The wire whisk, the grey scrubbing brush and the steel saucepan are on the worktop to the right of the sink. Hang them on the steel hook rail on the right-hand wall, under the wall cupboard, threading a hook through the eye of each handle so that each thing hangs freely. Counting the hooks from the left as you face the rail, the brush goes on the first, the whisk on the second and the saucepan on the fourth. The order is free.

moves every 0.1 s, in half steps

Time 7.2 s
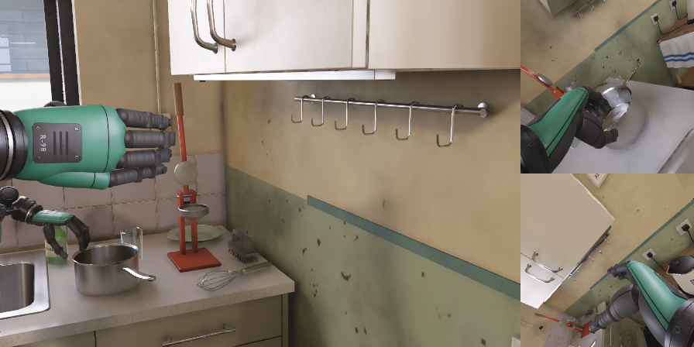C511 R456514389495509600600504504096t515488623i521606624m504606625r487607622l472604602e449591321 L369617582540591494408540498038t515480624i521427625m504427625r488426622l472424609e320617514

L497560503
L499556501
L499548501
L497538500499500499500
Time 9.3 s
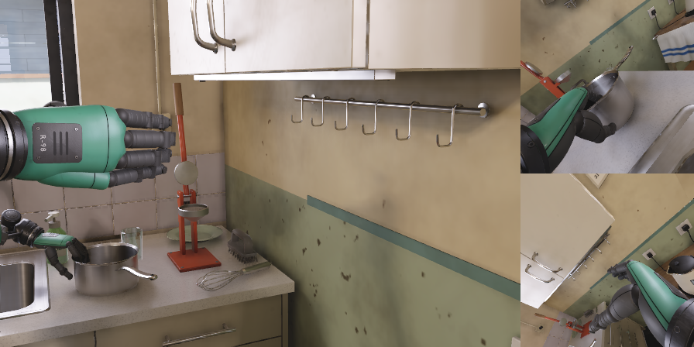C511 R456514388495509600600504504096t515488623i521606624m504606625r487607622l472604602e449591321 L368632583540591493408540498012t515467624i521436626m504444626r487444622l472423609e321621510

Lt500496500m500499499
Lt500496500
Lt499496500
Lt499496500
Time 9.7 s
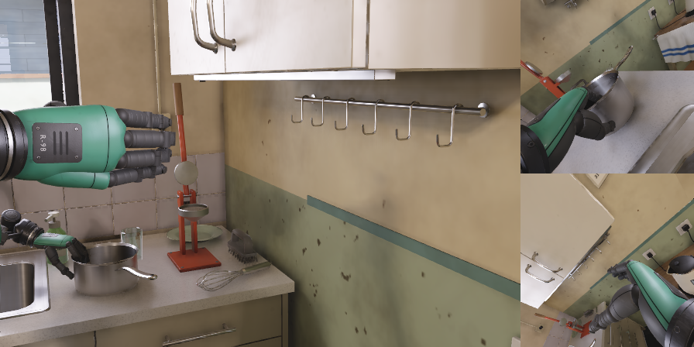C511 R456514389495509600600504504096t515488623i521606624m504606625r487607622l472604602e449591321 L368632583540591493408540498008t515463624i521436626m504443625r488443622l472423609e321621510

Lt500496500
Lt500496500
Lt500499500i500501500r500501500
Lt501489495i500507498m500503499r500502499l500501500
Lt503480491i499512496m500505498r500504498
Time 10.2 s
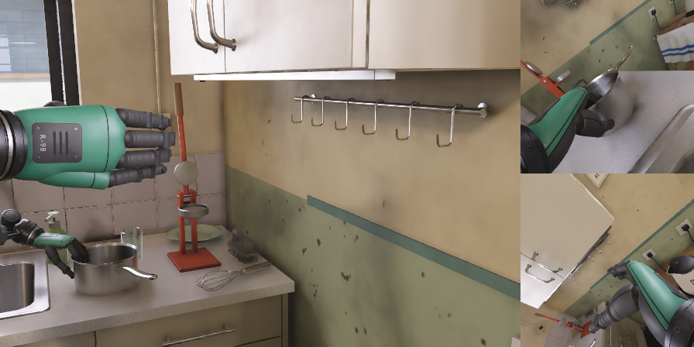C511 R456514389495509600600504504096t515488623i521606624m504606625r487607622l472604602e449591321 L368632583540591493408540498003t515459624i521438625m504444625r487444622l472424609e321621510

Lt503477489i499512496m500506498r501505498l500502500
Lt503477489m500506497l500503500
Lt503474486i500511496m501507496
Lt504471484i500512495m501508496r500505498l500503500
Li500513495
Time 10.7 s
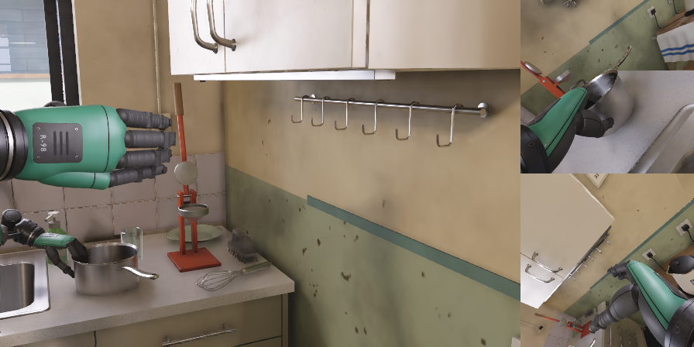C511 R456514389495509600600504504096t515488623i521606624m504606625r487607622l472604602e449591321 L368632583540592493408540498000t516456623i521442624m504445624r488445622l472427609e321621510

Ll500502500
Lt503471484r501506498l500502500
hold
hold
L497498500
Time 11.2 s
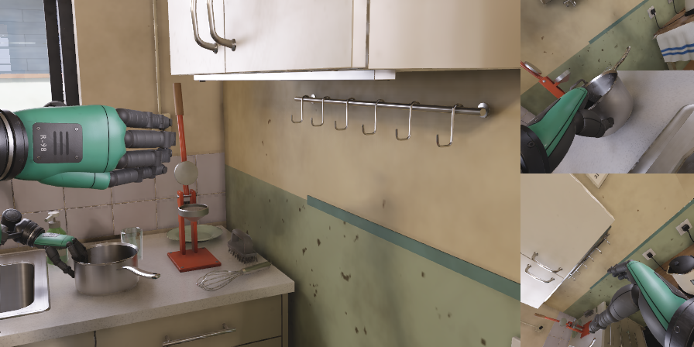C511 R456514389495509600600504504096t515488623i521606624m504606625r487607622l472604602e449591321 L368632583539592493408539498000t516456623i521442624m504445624r488445622l472428609e321621510

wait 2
L500498500
hold
L500490500
L500480500t501478489i499509497m500506497r500504498l500501500
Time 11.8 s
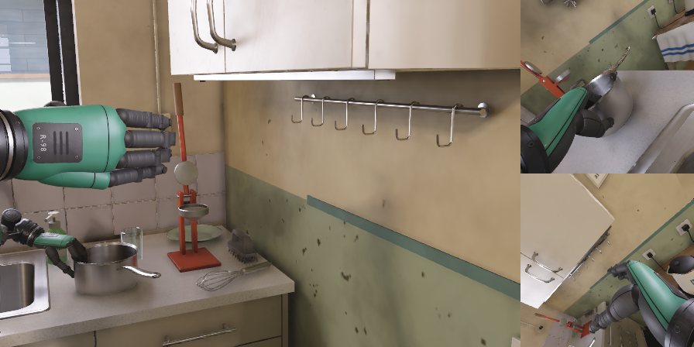C511 R456514389495509600600504504096t515488623i521606624m504606625r487607622l472604602e449591321 L368632583539592493408539498000t516456623i521442624m504445624r488446622l472429609e321621510

L500464500t501479490i499508497
L499450499t501475488i499510497m500506497
L497440497t502471484i500511496m501506496
L497442497500500494500t503469483i500512495m501507496l500502500
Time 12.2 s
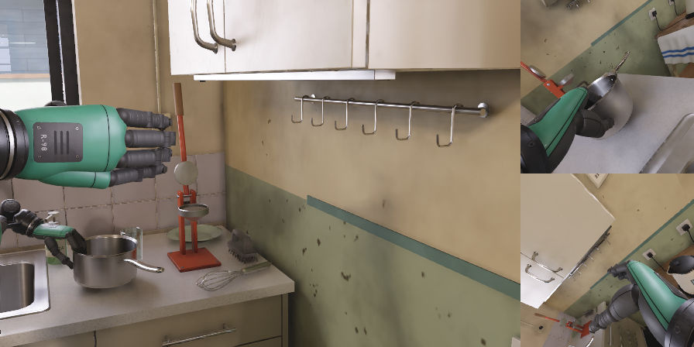C511 R456514389495509599600504504096t515488623i521606624m504606625r487607622l472604602e449591321 L368624583539592493408539498000t515457623i520442624m504446624r487447621l472429609e320619512

L499452499
L500466500i499512496
L500476500
hold
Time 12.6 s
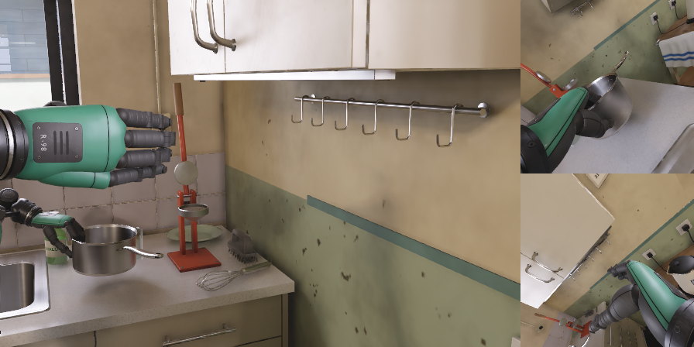C511 R456514389495509599600504504096t515488623i521606624m504606625r487607622l472604602e449591321 L368617583539592493408539498000t516457623i520442624m505446624r487447621l472431609e320617514

Ll501502500
hold
Lt502470484
hold
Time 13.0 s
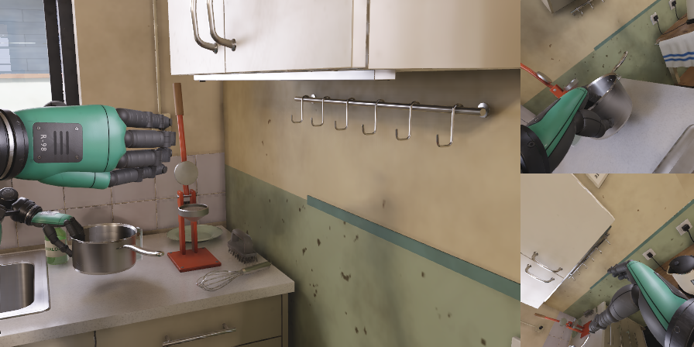C511 R456514389495509599600504504096t515488623i521606624m504606625r487607622l472604602e449591321 L368617583539592493408539498000t516457623i520442624m505446624r487447621l473432609e320617514

hold
L500496497501500493500
hold
hold
hold
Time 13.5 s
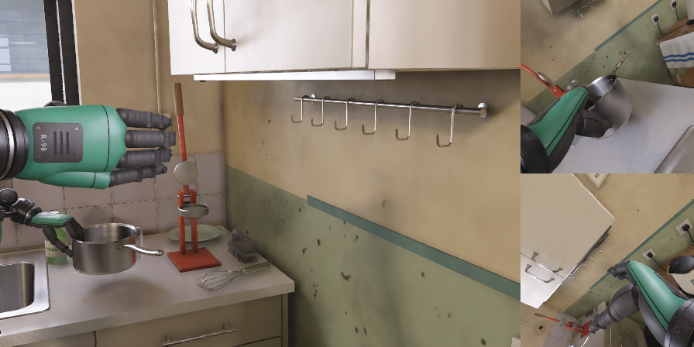C511 R456514389495509599600504504096t515488623i521606624m504606625r487607622l472604602e449591321 L368617583541591493409541498000t516457623i520442624m505446624r487447621l473432609e320617514

L510478496500500497500
L521462493
L545452485501500499500
L565456477501498499500t501471484l499501500
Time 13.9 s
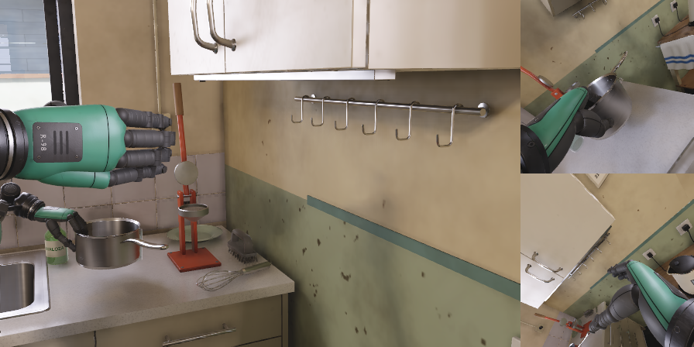C511 R456514389495509599600504504096t515488623i521606624m504606625r487607622l472604602e449591321 L372612582540591493408540497000t516457623i520442624m505446624r487447621l473432609e321616515

L587462468
L597468461501496496500l501502500e511508500
L601472457504496493500e511510497
L601476454506496491500e514512497
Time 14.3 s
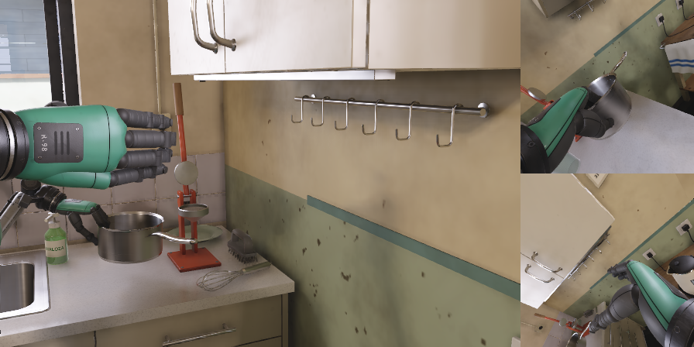C511 R456514389496509599600504504096t515488623i521606624m504606625r487607622l472604602e449591321 L391606575539592495408539496000t515457623i520442624m505446624r487447621l473433609e323617516

L601478451506496491500e520514497
L598482448506496491500e521512498
L598482445508496489500e521512498
L597484444508496489500e521512498
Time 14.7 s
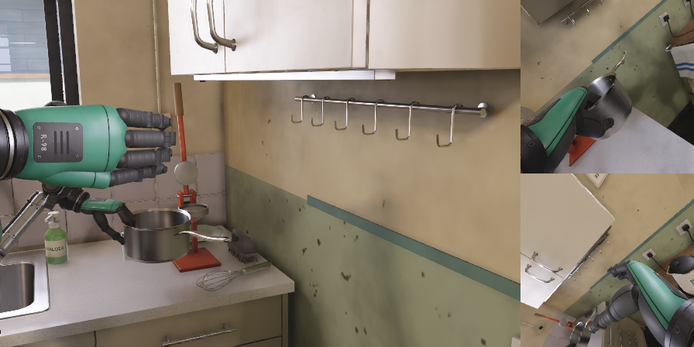C511 R456514389496509599600504504096t515488623i521606624m504606625r487607622l472604602e449591321 L411603565541591500409541496000t515457623i520442624m505446624r487447621l473434609e326619516

L596484440510494487500e521510498
L593482437510494487500e521506501
R499500499 L591482433511492486500e524504504
L590482431511492486500e524502507
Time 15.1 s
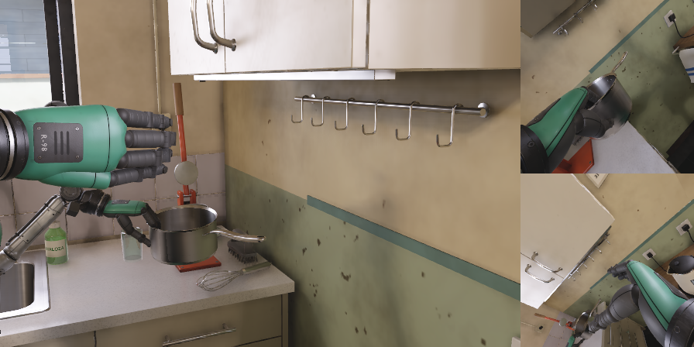C511 R456514389495509599600504504096t515488623i521606624m504606625r487607622l472604602e449591321 L431601553545589507411546495000t515457623i520442624m505446624r487447621l473434609e330619518

L587480428513492484500e531504508
L583478424513492484500e538504510
L580476421513490484500e547506509
L577474419513490484500e555508507
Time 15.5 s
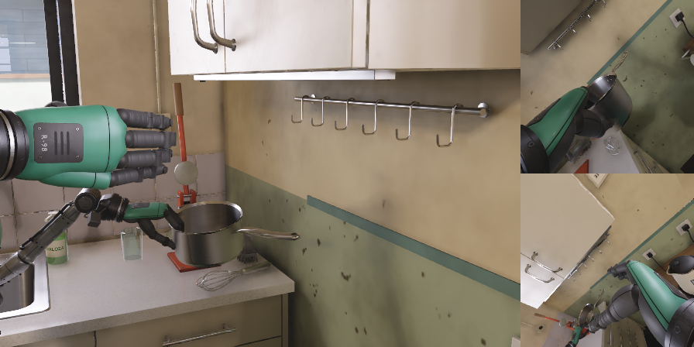C511 R456514389495509599600504504096t515488623i521606624m504606625r487607622l472604602e449591321 L448598539550585516415552494000t515457623i520442624m505446624r487447621l473434609e336619521

L573472414513490481500e566512501
L568472410513488481500t500471484i501511496l500501500e578520489
L563468407511486480500e589524481
L557462405510486479500e597524469
